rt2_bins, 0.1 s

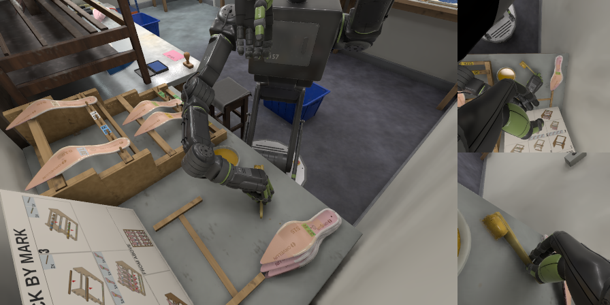R 585 -12 822, 16 37 -92, -39 88 28, 1, tips 17 42 124, 20 60 127, 4 56 127, -10 40 66, -22 39 60. L 490 -59 1209, 92 14 -36, 37 -14 92, 24, tips 15 -27 124, 22 -67 126, 4 -66 126, -12 -67 122, -28 -70 110. Base. Camera 924 -16 1387, -65 -16 -75, -23 97 -1

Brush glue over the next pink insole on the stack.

0 127 128 128 128 128 128 255 128 128 128 128 128 128 128 128 128 128 128 128 128 128 128 128 128 128 128 128 128 190 128 128 128 128 128 128 128 128 128 128 128 128 128 128 128 128 128 128
